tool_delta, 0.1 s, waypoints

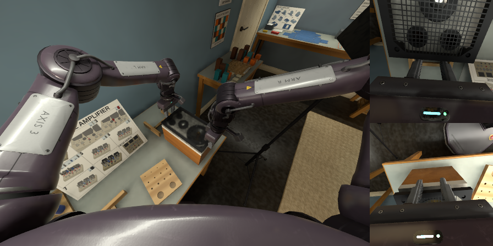R 134 525 289, 1 100 -2, -64 -1 -77, 36. L -85 524 473, -1 100 0, -64 0 -77, 36. Base. Head 0 52. Camera 1508, 0 79 61, 100 0 0

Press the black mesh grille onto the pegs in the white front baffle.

R494499496501498500500 L507499499500501500499 B500500500 E499500
